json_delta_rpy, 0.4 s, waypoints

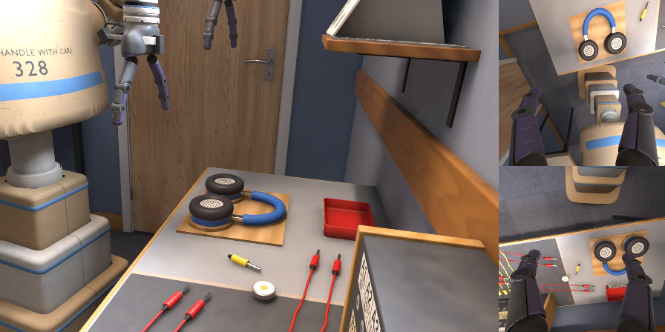R 400 -93 257, 0 0 -100, 0 100 0, 126, tips 0 -74 146, 0 74 147. L 427 184 371, 0 0 -100, 0 -100 0, 126, tips 0 75 146, 0 -74 147. Base. Camera 824 -702 419, -31 89 -34, 93 35 6

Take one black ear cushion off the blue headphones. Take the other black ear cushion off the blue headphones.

{"right": {"position": {"x": 0.7, "y": 0.4, "z": 0.2}}, "left": {"position": {"x": 0.8, "y": 0.4, "z": 0.3}}, "base": {"forward": 67.7, "left": 4.7, "turn_left": 6.1}}
